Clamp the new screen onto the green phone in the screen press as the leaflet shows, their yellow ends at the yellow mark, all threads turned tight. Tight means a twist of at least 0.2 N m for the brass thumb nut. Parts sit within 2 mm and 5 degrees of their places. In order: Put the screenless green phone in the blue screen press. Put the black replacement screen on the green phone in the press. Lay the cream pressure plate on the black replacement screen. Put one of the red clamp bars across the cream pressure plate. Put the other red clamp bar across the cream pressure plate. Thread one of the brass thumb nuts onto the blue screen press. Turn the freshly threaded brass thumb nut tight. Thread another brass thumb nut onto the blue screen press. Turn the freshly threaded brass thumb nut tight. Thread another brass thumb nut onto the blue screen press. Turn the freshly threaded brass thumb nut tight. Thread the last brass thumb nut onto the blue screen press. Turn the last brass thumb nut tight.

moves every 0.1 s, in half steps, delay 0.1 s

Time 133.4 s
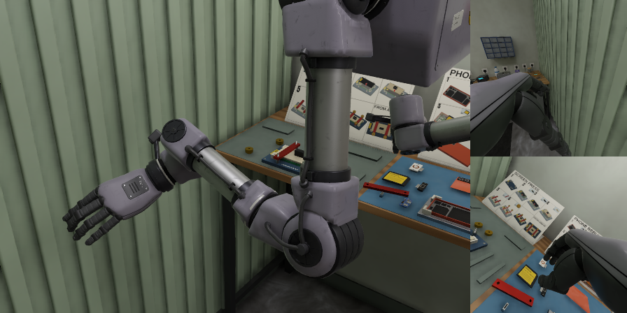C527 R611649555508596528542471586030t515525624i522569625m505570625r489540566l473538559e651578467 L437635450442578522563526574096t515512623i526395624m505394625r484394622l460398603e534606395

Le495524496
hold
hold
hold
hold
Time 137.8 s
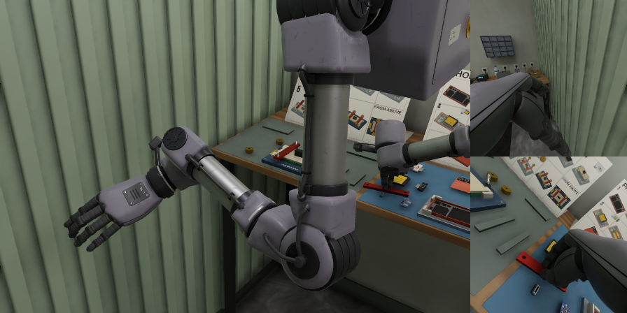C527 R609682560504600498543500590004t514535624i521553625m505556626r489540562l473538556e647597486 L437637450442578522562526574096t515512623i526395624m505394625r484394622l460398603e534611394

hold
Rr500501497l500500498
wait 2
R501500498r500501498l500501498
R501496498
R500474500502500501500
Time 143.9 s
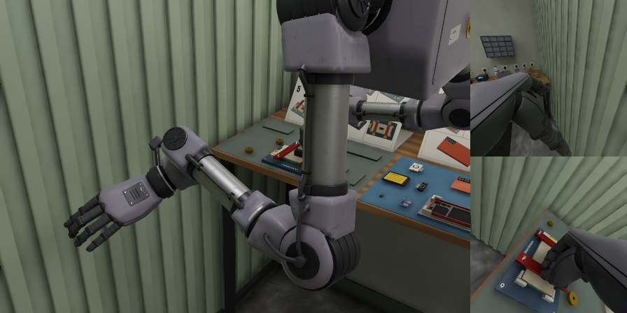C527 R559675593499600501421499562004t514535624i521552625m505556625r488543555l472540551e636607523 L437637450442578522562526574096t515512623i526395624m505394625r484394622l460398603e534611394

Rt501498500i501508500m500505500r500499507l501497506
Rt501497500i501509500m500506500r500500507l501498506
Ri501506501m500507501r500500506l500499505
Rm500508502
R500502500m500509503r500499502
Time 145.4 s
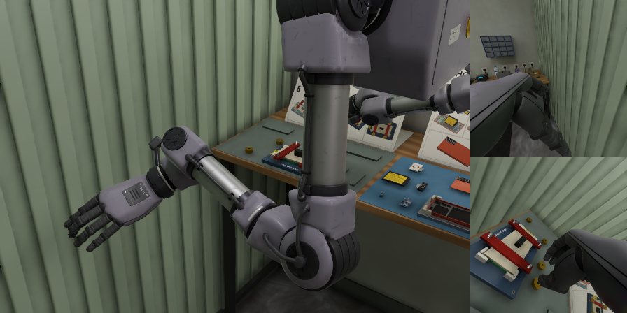C527 R575667606493597523421481558031t515524624i523570625m505570625r489540566l473537560e653595531 L437637450442579522563526574096t515512623i526395624m505394625r484394622l460398603e534611394

R508512507
hold
hold
hold
R500510504494500498500
R500520511484500496500
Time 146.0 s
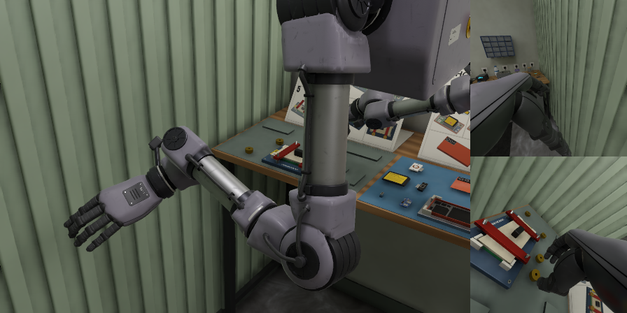C527 R578670609494597524421481558038t515520624i523573625m505573626r489540566l473537560e652595532 L437637450442578522562526574096t515512623i526395624m505394625r484394622l460398603e534611394

R498526516479500494500
R497526518477500493500
R496528516476500495500
R497526514478500495500
R499526508486500497500
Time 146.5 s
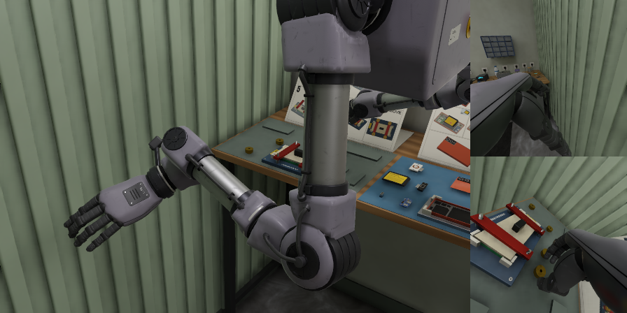C527 R577677612499600506421495560038t515520624i523573625m505573626r489540566l473537560e646597539 L437637450442578522562526574096t515512623i526395624m505394625r484394622l460398603e534611394

R499528502
R501526498
R500518500
R499508502
hold
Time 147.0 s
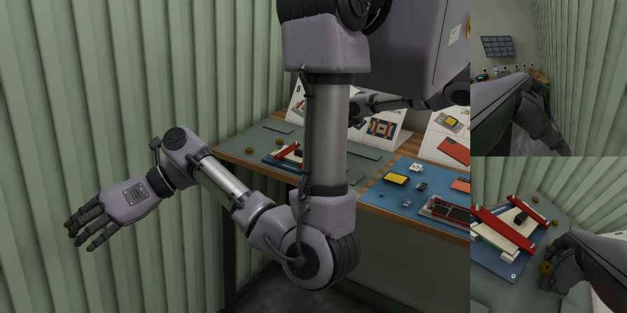C527 R577683613500600500420500561038t515520624i523573625m505573626r489540566l473537560e641600540 L437637450442578522562526574096t515512623i526395624m505394625r484394622l460398603e534611394

hold
Rt500502500i500498500m500498500
Rt500506500i500495500m500495500
Rt500509500i499491500m500494500
Rt500507500i500495500m500495500
Ri499494500m500495500
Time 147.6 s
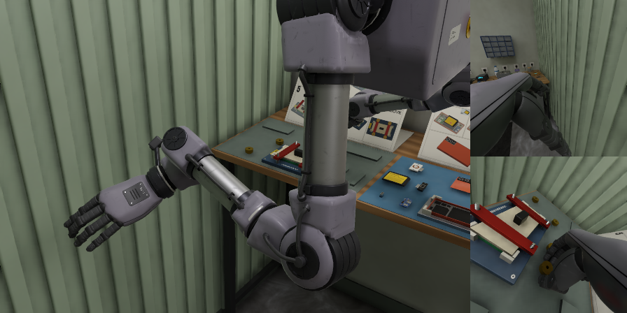C527 R577684613500600500420500561027t515526624i522568626m505568625r489540566l473537560e640600540 L437637450442578522562526574096t515512623i526395624m505394625r484394622l460398603e534611394

Ri500498500m500498500
Rt501508498i500495499m500497499r500500498l500500498
Rt501514496i499492497m500495497r500500497
Rt501515495i499491497m500494497l500500497
Rt501515495i499490497m500492497r500500497
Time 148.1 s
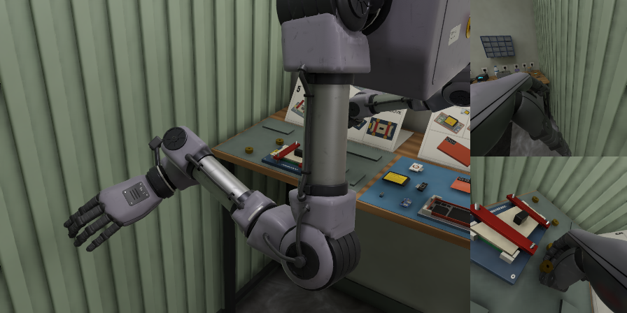C527 R577684613500600500420500561020t515530624i522566625m505564624r489540564l473537558e640600540 L437637450442578522562526574096t515512623i526395624m505394625r484394622l460398603e534611394

Rt502514496m500493498r500500497l500500498
Rl500500498
Rr500500497l500500498
R500496500
R500478500r500501497l500501498
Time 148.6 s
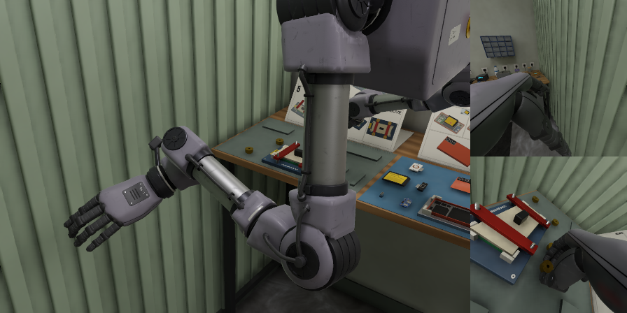C527 R577684613500600500420500561019t515530624i522565625m505563625r489540560l473537555e640600540 L437637450442578522562526574096t515512623i526395624m505394625r484394622l460398603e534611394

R500456500
R499434497500498500500
R494426493500492500500r500501498l500501498
R482446480500482500500
R472474467499474502500
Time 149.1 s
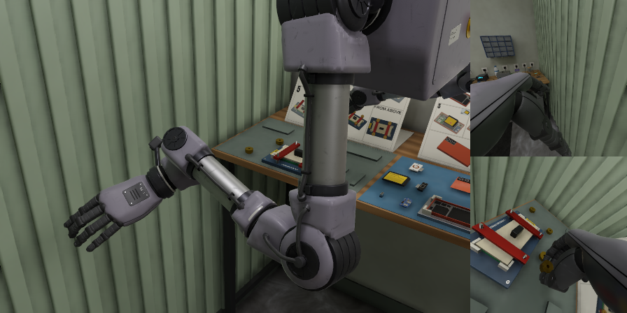C527 R576670612501600501418500558019t515530624i522565625m505563625r488542557l473539552e649593544 L437637450442579522563526574096t515512623i526395624m505394625r484394622l460398603e534611394

R468492461497472501500
R474500468498474499500r500501499l500501499
R482510480500482500500
R488520487499488502500
R494516493
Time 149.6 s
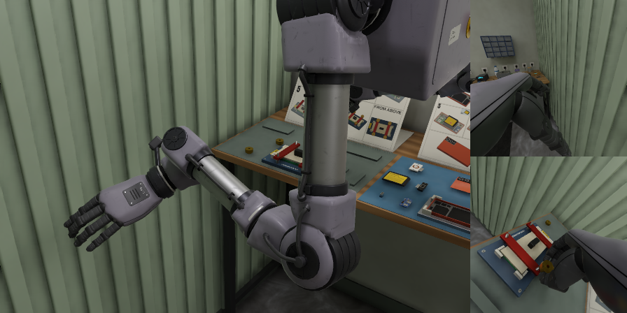C527 R570670604500600501408500539019t515530624i522565625m505563625r488543555l472540551e649593543 L437637450442578522562526574096t515512623i526395624m505394625r484394622l460398603e534611394

R496508498
hold
R500500500
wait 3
R500502500
R498504499501500498500
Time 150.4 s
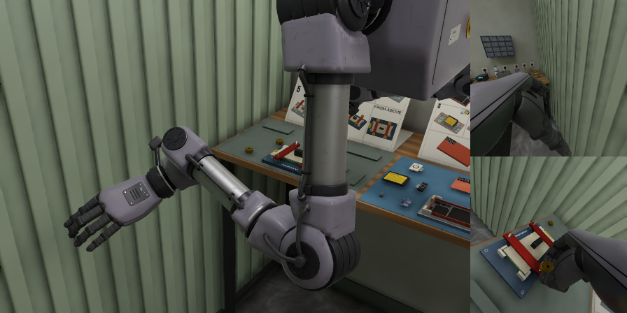C527 R569671603500600500408500538019t515530624i522565625m505563625r488543555l472540551e647595543 L437637450442578522562526574096t515512623i526395624m505394625r484394622l460398603e534611394

R496506498
R498508499
R500510500
R500510500
R500510500
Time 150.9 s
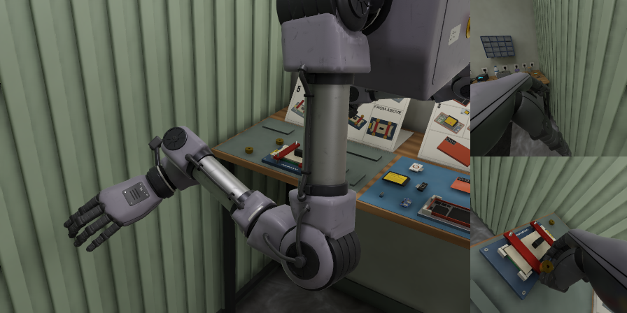C527 R569673603500600500408500538019t515530624i522565625m505563625r488543555l472540551e645596542 L437637450442578522562526574096t515512623i526395624m505394625r484394622l460398603e534611394

R500508500
R502506501
R500500500
hold
hold
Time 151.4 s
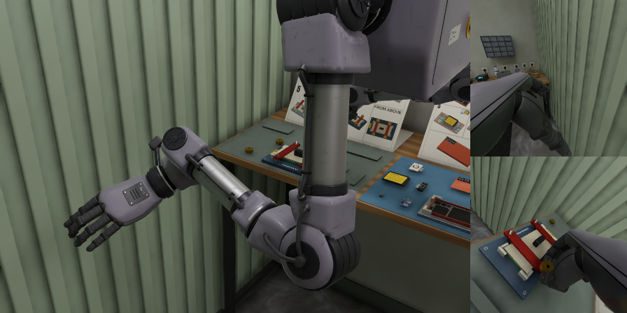C527 R569674603500600500408500538019t515530624i522565625m505563625r488543555l472540551e645597541 L437637450442578522562526574096t515512623i526395624m505394625r484394622l460398603e534611394

hold
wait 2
R503500499500514500500
R503500499500532500500t502517495i499490497m500493497
R501502498500558500500t502518495i499489497m500492497
R501502498500582500500t502517495
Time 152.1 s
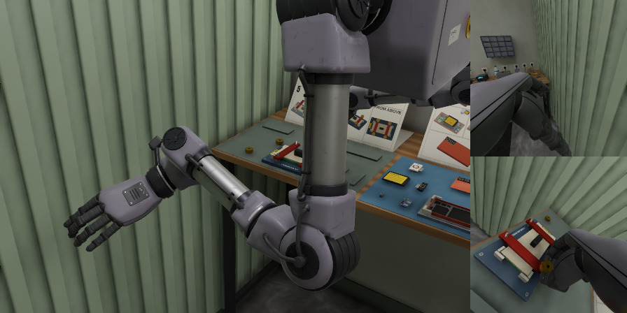C527 R569674603500600500415500552019t515530624i522565625m505563625r488543555l472540551e644598538 L437637450442578522562526574096t515512623i526395624m505394625r484394622l460398603e534611394

R501502498500598500500
R500502500500604500500
R500502500501606498500t502515495i499490497m500493497
R500502500501608498500
R500502500501606498500t502514496i499491498m500494498
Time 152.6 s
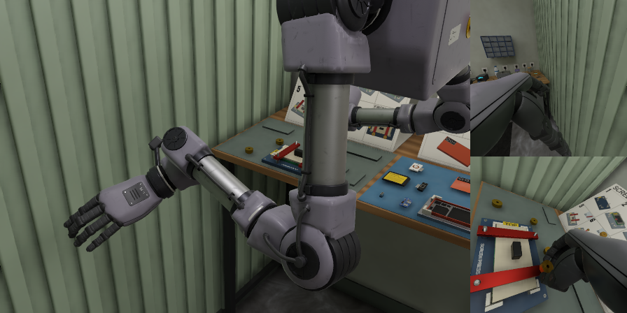C527 R569674603499600499488501599019t515530624i522565625m505563624r488543555l472540551e631609523 L437637450442578522562526574096t515512623i526395624m505394625r484394622l460398603e534611394

R500502500502606496500
R500502500500606496500t502516496
R500502500499608497500t502515496m500495498
R500502500499606497500
R500502500499604497500t502512496i500494498m500496498
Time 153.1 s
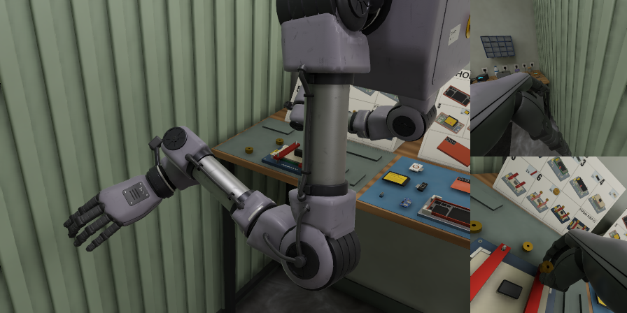C527 R568674603499600500574501567019t514529624i522564625m505563625r488543555l472540551e606615524 L437637450442578522562526574096t515512623i526395624m505394625r484394622l460398603e534611394

R499502502498608499500t501505499i500498500m500498500
R502500501498604499500t501500500i500501500m500500501
R500500500499572497500t501500500m500501500
Rt501500500i500501500
R502500501498494499500t500499500i500501500m500501499
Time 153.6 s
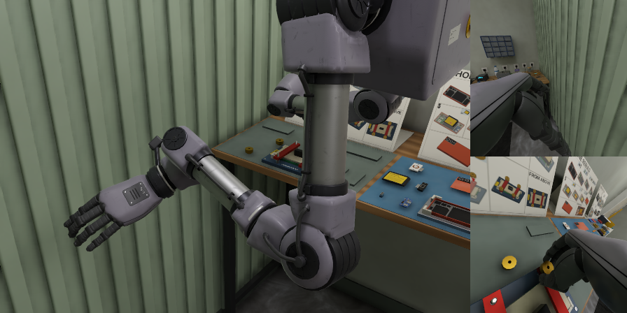C527 R568674603500600501600500493022t514528624i522565625m505564625r488543555l472540551e589611539 L437637450442578522562526574096t515512623i526395624m505394625r484394622l460398603e534611394

R502496501497474501500t500498500i500503500m500502500
R502496501497442501500t500494500i501506500m500506500r500499502l500499502
R501500498500408500500t501494500m500506501r500498506l500499504
R502502496500390500500t501496500m500505500r500497507l500499504
R501502498500386500500r500498506l500499505
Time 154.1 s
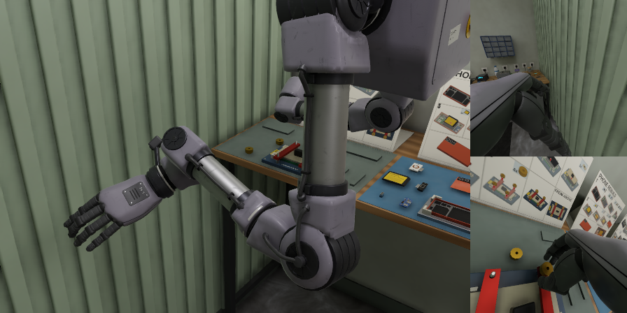C527 R569674603500600499590500543034t515522624i523571625m505570625r488541559l473539553e595613532 L437637450442578522562526574096t515512623i526395624m505394625r484394622l460398603e534611394

R500500500502388501500t500501500m500501500r500499505l500499504
R500500500501386503500l500499504
R501500498501386503500
R502498501501386503500r500500501
R500498500501386503500
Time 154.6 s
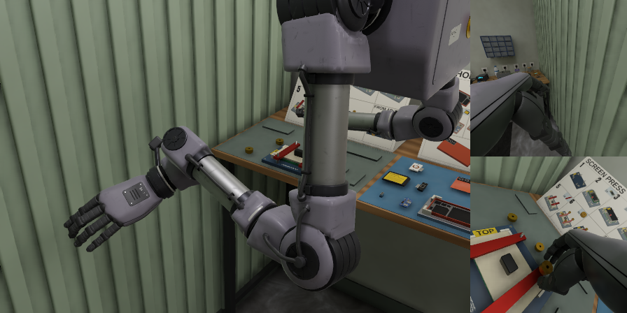C527 R569674603501600499510500599035t515522624i523572626m505572625r489540565l473538559e619613520 L437637450442579522563526574096t515512623i526395624m505394625r484394622l460398603e534611394

R500498500499386502500
R500498500498392504500
R501498503498394504500
R501498503498398504500
R501498503499402502500
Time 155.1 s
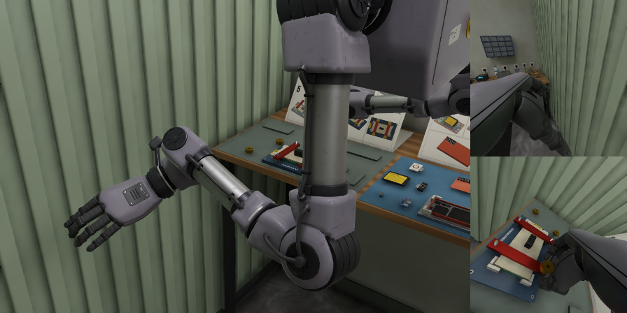C527 R569674603501600500422501562035t515522624i523572626m505572625r489540566l473538559e641602532 L437637450442579522563526574096t515512623i526395624m505394625r484394622l460398603e534611394

R501498503499406502500
R500498500497404501500
R497496501497402501500
R497496501497396503500
R497496501496386500500
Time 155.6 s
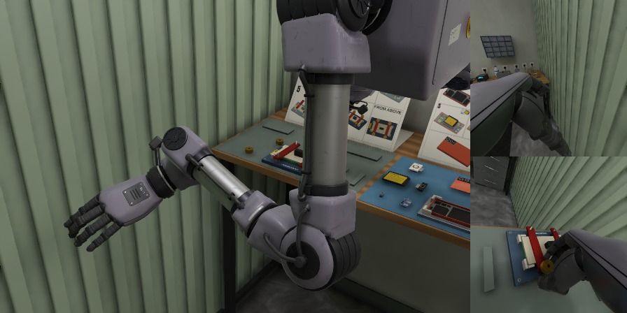C527 R569674603501600501402501479035t515522624i523572626m505572625r489540566l473538559e641594552 L437637450442578522562526574096t515512623i526395624m505394625r484394622l460398603e534611394

R497496501496386500500
R496496498497386501500t500501500i500498500m500499500
R498498499498384499500t500505500i499495500m500495500
R498498499499390497500i499495500
R496496498497428497500t500505500i499494500m500495500
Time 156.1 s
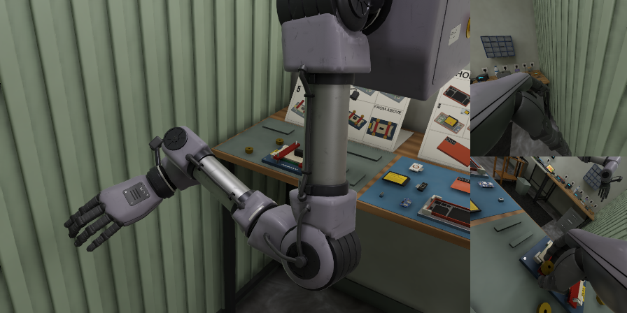C527 R569674604499600501468501405029t515525624i522569626m505569625r489540566l473538559e612599561 L437637450442578522562526574096t515512623i526395624m505394625r484394622l460398603e534611394

R498496499497470497500t500504500i500495500m500495500
Rt500504500
R500500500t501506499i500497499m500498499
R500500500500502500500t501512496i500494497m500495497r500500497l500500498
R500500500500514500500t502514495i499493497m500494497
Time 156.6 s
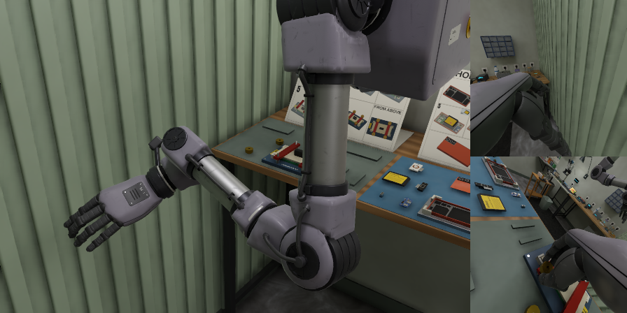C527 R569674603500600500490500401021t515528625i522565626m505565625r489540566l473538559e602600562 L437637450442578522562526574096t515512623i526395624m505394625r484394622l460398603e534611394

R500500500500530500500t501513496m500495498r500500497l500500497
R500500500500562500500t502517495i499490498m500492498r500500497
R500500500500594500500t502519494i499489497m500491497l500500498
R502500501500610500500t502520494r500500497l500500498
R502500501502614501500t502519494r500501497l500500498
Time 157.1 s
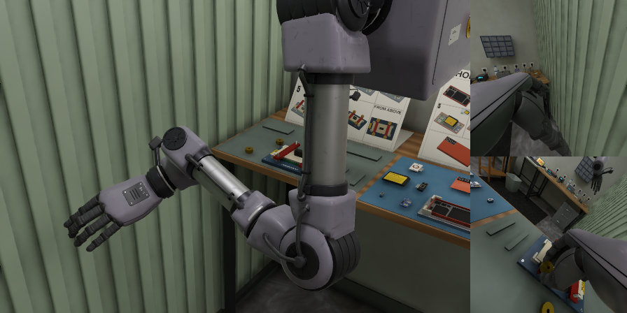C527 R569674603501600500441501419019t515530624i522564625m505564625r489540561l473538555e614599561 L437637450442579522563526574096t515512623i526395624m505394625r484394622l460398603e534611394

R502500501501614503500t503517495l500501498
R502500501501616503500t502516495i499490497m500492497r500501498l500501498
R502500501502608501500t502515495r500501498l500501498
R502502501502604501500t501514496m500493497l500501498
R502502501502598501500i499491497r500501499
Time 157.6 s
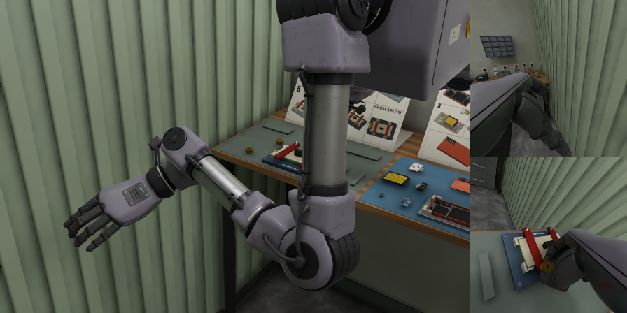C527 R569674603502600499400502498019t515530624i522564625m505564625r488541557l473539553e642594551 L437637450442579522563526574096t515512623i526395624m505394625r484394622l460398603e534611394

R502500501504598502500m500494498r500501499l500501499
R502500501504598500500t501513496i499491498r500501499
R502500501503602499500
R501500503503606499500
R501502503503610499500
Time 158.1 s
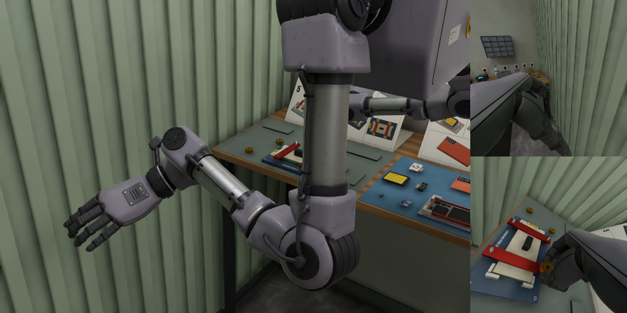C527 R569674603500600498436501577019t515530624i522564626m505564625r488543556l472540551e640603530 L437637450442578522562526574096t515512623i526395624m505394625r484394622l460398603e534611394

R502502501503612497500
R502500501502614496500t501513497i499492498
R502500501501614498500m500495498
R502500501501614498500t501512497
R502502501499612497500t501512497i500493498m500496499
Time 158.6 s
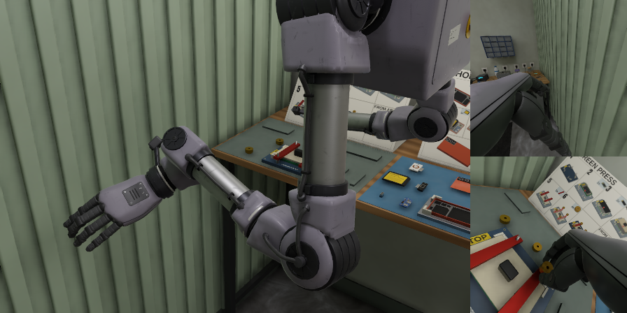C527 R568674603499600500543501591019t515529624i522564626m505563625r488543556l472540551e617614521 L437637450442578522562526574096t515512623i526395624m505394625r484394622l460398603e534611394

R502502501499612497500t501511497i500494498m500497499
R503500499499614497500t500507498i500496499m500498499
R503500499499612497500t500502500i500499500m500499500
R503500499498602499500t501500500i500501500m500501500
R503500499498562499500t501500500
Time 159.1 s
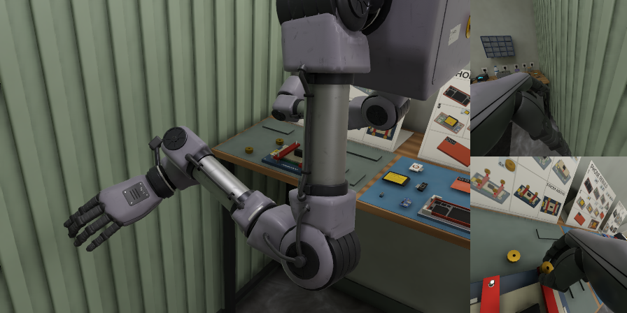C527 R569674604500600501599500511021t515527625i522564626m505564625r488543556l472540551e593613534 L437637450442578522562526574096t515512623i526395624m505394625r484394622l460398603e534611394

R501500498498520499500i500501500m500501500
R501500498498486499500t501500500i500501500m500501500
R500500500500464500500t500498500i500504500m500504500
R500502500500432500500t500494500i501508500m500507500r500499503l500499503
R500502500500402500500i501506500r500499505l500499504
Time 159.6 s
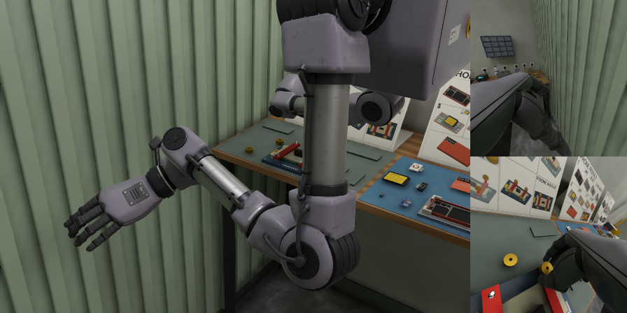C527 R569674603500600500599500511027t515525625i522567626m505567625r488543556l472540551e590611537 L437637450442578522562526574096t515512623i526395624m505394625r484394622l460398603e534611394

R501502498500390500500t500497500r500499505l500499504
R500500500502386501500r500499506l500499505
R500500500501386503500t500501500r500499505
R502498501501386503500r500499504l500499503
R502498501501386503500l500499502
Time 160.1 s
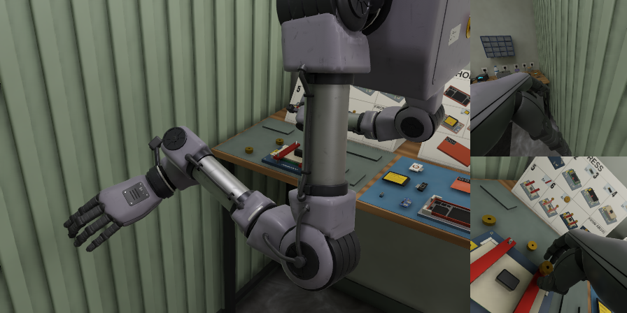C527 R569674603501600499544501590035t515521625i523572626m505572625r489540564l473538558e610615522 L437637450442579522563526574096t515512623i526395624m505394625r484394622l460398603e534611394

R500498500501384503500r500500501
R500498500501386503500r500500501
R500498500501386503500
R500496500500392504500
R499496502498398504500
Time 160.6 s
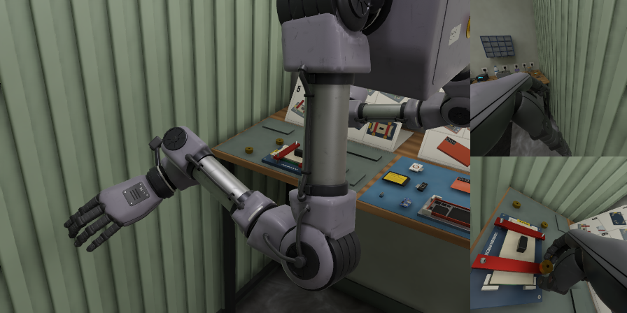C527 R569675603502600500454501589035t515522625i523572626m505572625r489540566l473537560e636607526 L437637450442579522563526574096t515512623i526395624m505394625r484394622l460398603e534611394

R499496502499402502500
R499498502499402502500
R500498500497402501500
R499496502497404503500
R499496502497400503500
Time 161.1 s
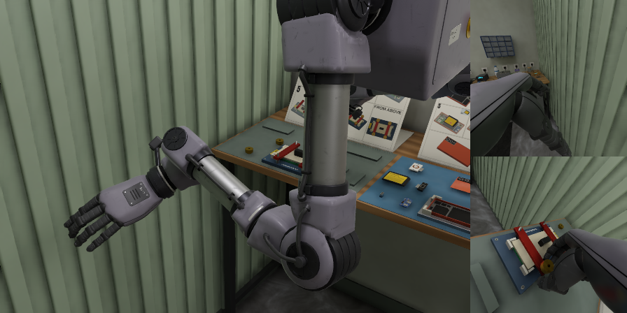C527 R569675603502600501401502510035t515522625i523572626m505572625r489540566l473537560e644596545 L437637450442578522562526574096t515512623i526395624m505394625r484394622l460398603e534611394

R497496501497394501500
R496496500497388501500
R496496500497386501500
R497498501497386501500t500503500i500497500m500498501
R497498501498384499500t500506500i499494500m500496501
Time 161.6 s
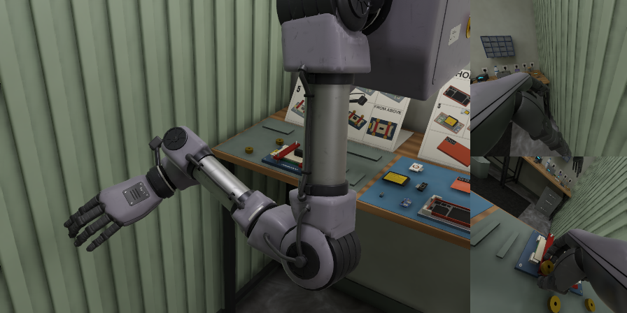C527 R569674603500600501436501423035t515522625i523572626m505572625r489540566l473537560e625597559 L437637450442578522562526574096t515512623i526395624m505394625r484394622l460398603e534611394

R496496498497396497500m500495500
R496496498497436497500t500506500i499494500m500494500
R498498499499474497500t500503499i500498499m500498499
Rt500510497i500495498m500496498r500500498l500501499
Rt501517495i499492497m500493497r500500497l500500497
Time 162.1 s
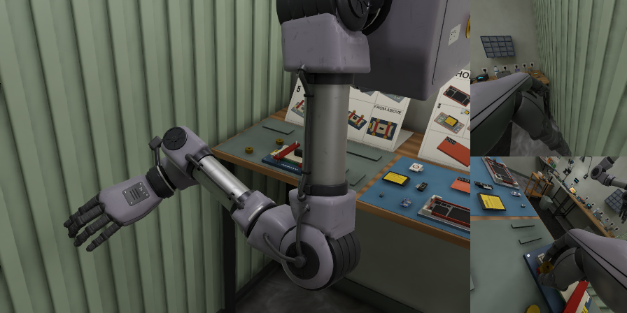C527 R569674603500600500490500401023t515528625i522566626m505565626r489540566l473537560e602600562 L437637450442578522562526574096t515512623i526395624m505394625r484394622l460398603e534611394

R500500500500504500500t502521493i499490497m500491496
R500500500500516500500r500500497l500500498
R500500500500536500500i499490498m500491497r500500497l500500498
R498500499500570500500l500500498
R500500500500598500500t502516495i499492498m500492498r500500497l500500498
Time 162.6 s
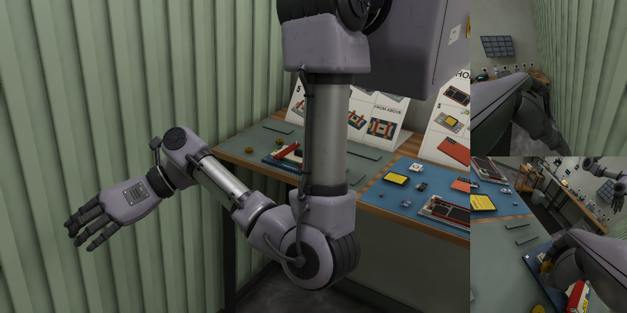C527 R569674603500600500472500404019t515530624i522564625m505565625r489540561l473538556e605600562 L437637450442578522563526574096t515512623i526395624m505394625r484394622l460398603e534611394

R500500500500612500500t501513496i499493498m500493498l500500498
R499500502502614501500t501514496i499492497r500501497l500501498
R499500502501614503500t502515495m500492497l500501498
R501500503502614501500r500501498l500501498
R501500503502606501500r500501498
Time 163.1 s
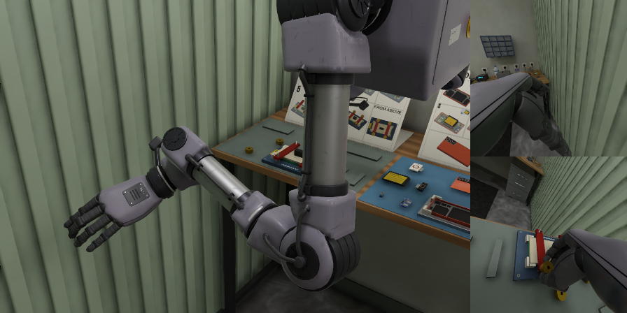C527 R569674603501600499404501473019t515530624i522564625m505565625r488541557l473538553e634595556 L437637450442579522563526574096t515512623i526395624m505394625r484394622l460398603e534611394

R501500503504600502500t501517495i499490498r500501499l500501499
R501500503504598502500t501518494i499490497m500491496r500501499
R501500503504596502500m500491497l500501499
R501500503503596499500m500492497l500501499
R501500503503604497500
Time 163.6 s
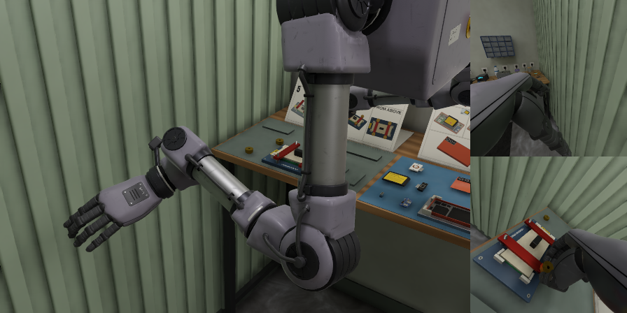C527 R569674603500600498419501559019t516530624i522564625m505564625r488543556l472540551e644599538 L437637450442578522562526574096t515512623i526395624m505394625r484394622l460398603e534611394

R501500503503608497500t501517495
R503500503503610499500
R503500503503614499500
R504500502501614498500
R504500502501614498500
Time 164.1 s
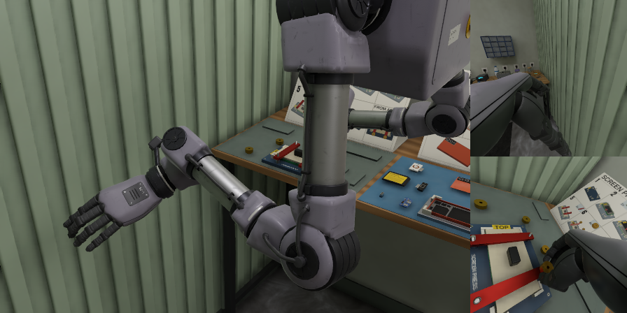C527 R568674603499600499506501600019t516530624i522564625m505564625r488543556l472540550e627611521 L437637450442578522562526574096t515512623i526395624m505394625r484394622l460398603e534611394

R504500502502614496500t501517495i499492498
R504500502500614496500
R504500500499614497500
R504500500499614497500t500510498i500495499m500496499
R503500499499612497500t500502500i500499500m500499500
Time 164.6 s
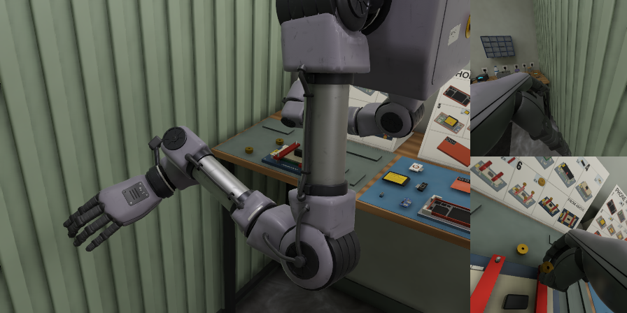C527 R568674604499600500589501546020t516529624i522564625m505564625r488543556l472540550e600614527 L437637450442578522562526574096t515512623i526395624m505394625r484394622l460398603e534611394

R503500499499596497500t501500500i500501500m500501500
R503500499498554499500t501500500i500501500
R503500499498512499500i500502500m500501500
R501500498500484500500t500500499i500502500m500502500
R500500500500456500500t500497499i500505500m500505500
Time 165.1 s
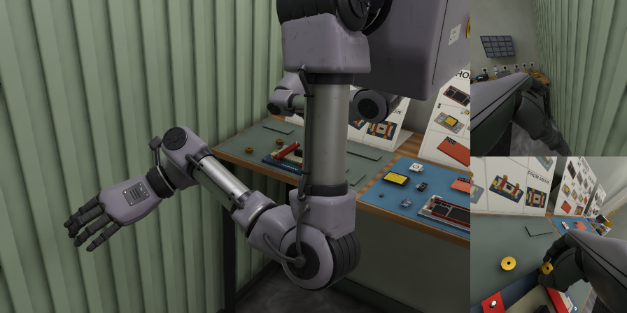C527 R569674603500600500600500495024t516526625i522565625m505565625r488543556l472540550e589610540 L437637450442578522562526574096t515512623i526395624m505394625r484394622l460398603e534611394

R500500500500422500500t500495499i501505500m500506500r500499504l500499504
R501500498500398500500i500505500r500499505l501497505
R501502498500388500500r500499505l501498506
R500500500501386503500r500499506l500499505
R500498500501386503500r500499505
